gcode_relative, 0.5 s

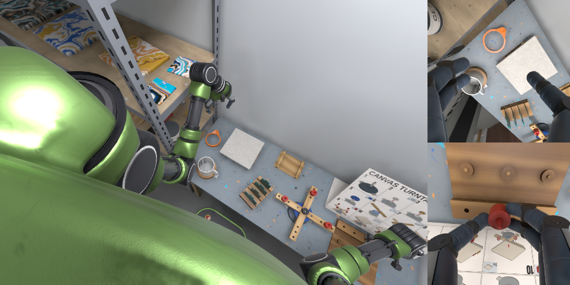R 424 -587 93, 0 -1 -100, -16 99 -1, 20, tips 0 -20 145, 12 17 147, -12 17 146. L 537 290 335, 5 9 -99, 71 -71 -3, 74, tips 0 46 145, 12 -45 147, -12 -45 147. Base. Camera 88 33 979, 39 25 -89, 53 -85 0

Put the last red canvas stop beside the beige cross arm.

T1 G91 G1 X-48.9 Y109.4 Z17.0 A0.0 B0.0 C0.0 S4.5
T1 M100 (middle) 0.0 -1.0 0.0
T2 G91 G1 X0.0 Y0.5 Z-0.1 A0.0 B0.0 C0.0 S73.9
